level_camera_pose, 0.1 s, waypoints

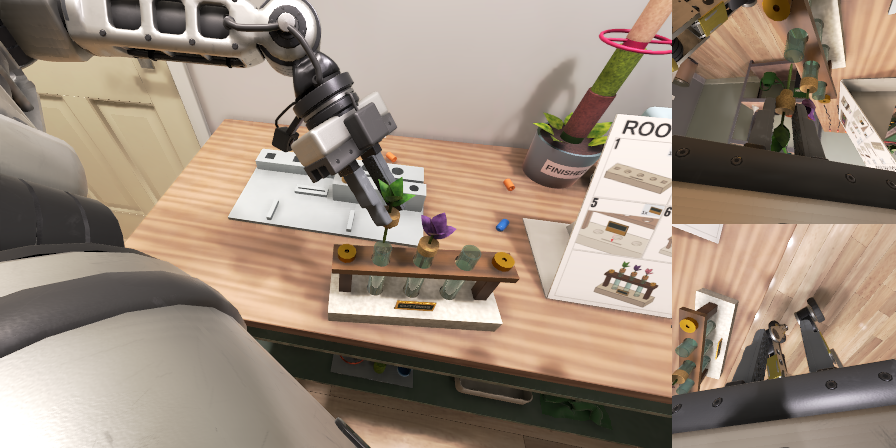R 319 250 86, 0 100 0, 51 0 -86, 36. L 61 259 249, 52 73 -44, 65 0 76, 20. Base. Head 40 49. Camera 481, 0 75 66, 100 0 0
R580563271500600500551500414036 L515565312552573456565500576020 B500500500 E500500

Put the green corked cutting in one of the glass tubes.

R580563272 L515572312552573456564500576019 B501500499 E497499
